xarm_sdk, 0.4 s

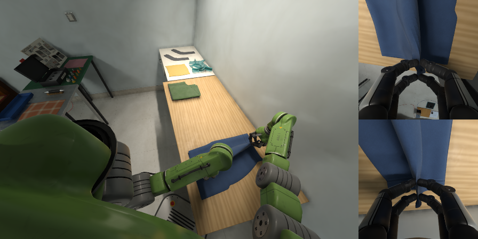R 654 -235 899, 6 8 -100, 76 65 10, 0, tips 18 -9 144, 18 5 142, -18 7 143, -18 -9 144. L 326 -2 941, 6 9 -99, -71 -69 -11, 0, tips 18 10 145, 18 -6 143, -18 -7 144, -18 8 144. Base. Camera 101 33 1604, 56 28 -78, 45 -89 0
right.set_servo_cartesian([653.7, -235.3, 899.3, 174.4, -1.2, 130.7])
right.set_gripper_position(0)
right.move_thumb(18.4, -9.3, 144.2)
right.move_index(18.4, 5.0, 142.1)
right.move_middle(-18.4, 6.7, 143.1)
right.move_ring(-18.4, -9.3, 144.1)
left.set_servo_cartesian([325.9, -1.7, 940.8, -173.9, 1.1, -45.6])
left.set_gripper_position(0)
left.move_thumb(18.3, 10.0, 145.0)
left.move_index(18.4, -6.0, 142.9)
left.move_middle(-18.4, -7.1, 144.3)
left.move_ring(-18.4, 7.8, 144.0)
base.move(0.0, 0.0, 0.0)

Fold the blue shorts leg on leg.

right.set_servo_cartesian([642.1, -244.1, 884.6, 171.4, -0.2, 133.2])
right.move_thumb(18.4, 10.0, 133.5)
right.move_index(18.4, -19.6, 127.4)
right.move_middle(-18.4, -20.9, 126.7)
right.move_ring(-18.4, 19.6, 126.9)
left.set_servo_cartesian([313.5, -12.3, 918.2, -169.2, 0.3, -45.5])
left.move_thumb(18.4, -12.0, 132.9)
left.move_index(18.4, 21.0, 126.0)
left.move_middle(-18.4, 22.1, 125.9)
left.move_ring(-18.4, -20.6, 126.7)
base.move(-0.2, -0.1, 0.0)
